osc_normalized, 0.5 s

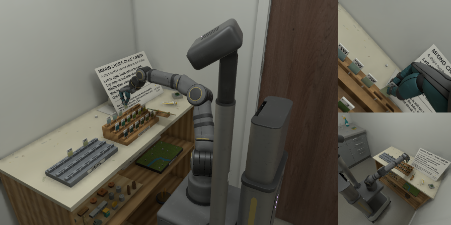R 588 -175 929, 12 0 -99, 99 0 12, 0, tips 12 34 104, 18 42 105, 2 43 105. Base. Camera -280 794 1535, 47 -75 -46, -86 -51 -3

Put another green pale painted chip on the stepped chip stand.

[0.007, 0.004, -0.098, 0.034, 0.037, -0.056, 0.99, 0.000, 0.000, 0.000, 0.000, 0.000, 0.000, 0.000, 0.000, 0.000, 0.000, 0.000, 0.000]
